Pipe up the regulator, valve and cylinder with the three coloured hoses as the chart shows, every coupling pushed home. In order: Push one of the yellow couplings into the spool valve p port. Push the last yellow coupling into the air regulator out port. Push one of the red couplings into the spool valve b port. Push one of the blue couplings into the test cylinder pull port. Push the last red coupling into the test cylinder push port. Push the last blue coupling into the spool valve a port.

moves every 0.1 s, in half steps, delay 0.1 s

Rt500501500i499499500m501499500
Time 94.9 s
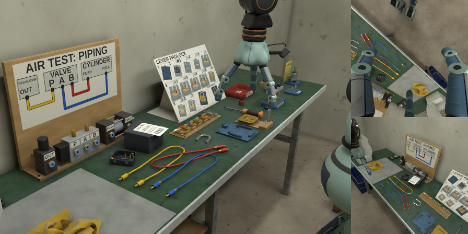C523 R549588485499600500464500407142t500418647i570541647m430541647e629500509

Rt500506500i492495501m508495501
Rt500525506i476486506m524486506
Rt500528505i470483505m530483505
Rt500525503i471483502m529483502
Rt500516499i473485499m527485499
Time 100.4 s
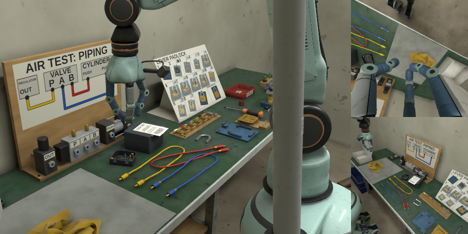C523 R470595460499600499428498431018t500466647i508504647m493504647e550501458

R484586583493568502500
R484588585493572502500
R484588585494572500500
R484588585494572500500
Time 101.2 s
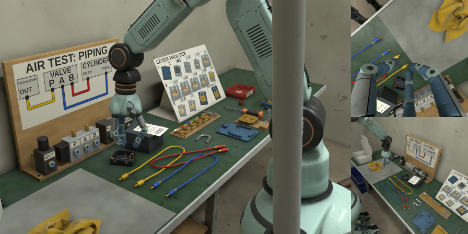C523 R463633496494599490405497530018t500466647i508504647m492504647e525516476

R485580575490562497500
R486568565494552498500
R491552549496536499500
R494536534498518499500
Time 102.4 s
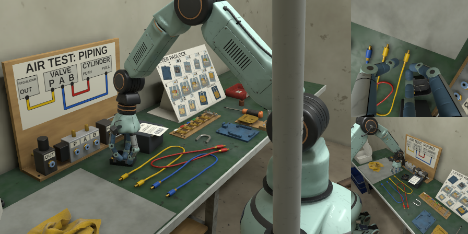C523 R459657516490599487431503572018t500466647i508504647m492504647e513533491

R500558506503502503500
R501546503
R499530502501502503500
R500514500
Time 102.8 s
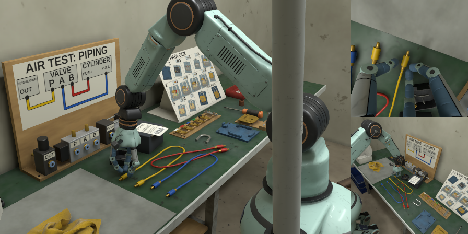C523 R458669517488599488431501573018t500466647i508504647m492504647e510539494

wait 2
Rm500500501
hold
R500504500
R500506500m499500501
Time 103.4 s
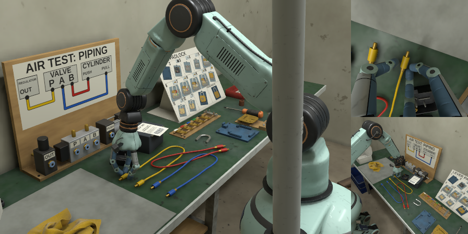C523 R458669517487599489432500573017t500466647i508504647m494503646e510539494

hold
Rm497501502
Rm496502502
Rm495503502
Rt500506500i495498500m503499500
R501502498
R501500496t500506500
R501500496t500506500m502499500
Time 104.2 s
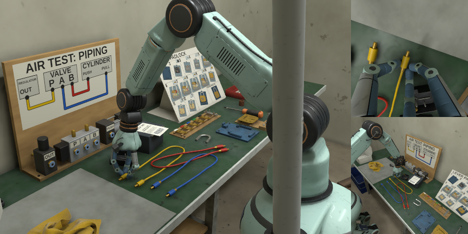C523 R459669517488599489432500573012t500472647i507503648m495503647e510539494

Rt500506500
R500504500t500506500
R500506500t500505498i489495494m508496495
Rt500516492i476487482m521488484
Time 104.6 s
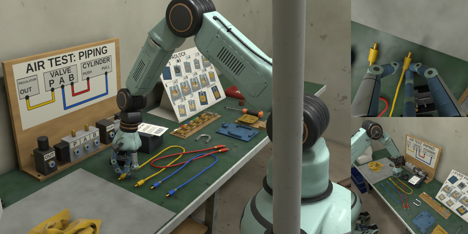C523 R459669517488599489432500573009t500476647i507503648m495503647e510539494

R498508499t500526485i465481468m531482471
Rt500528484i463480464m534481467
hold
hold
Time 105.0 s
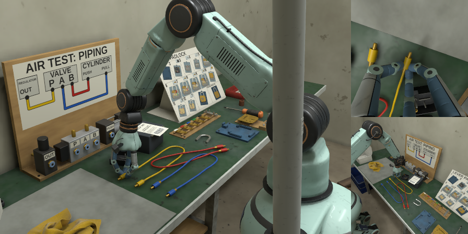C523 R458670517487599489432500573005t500478646i506501647m496501646e510539494

R498482499500502500500
R496458501501510498500
R494444500501532496500t500522489i469484473m528485476
R492442499499554496500t500519491i472485477m525486480
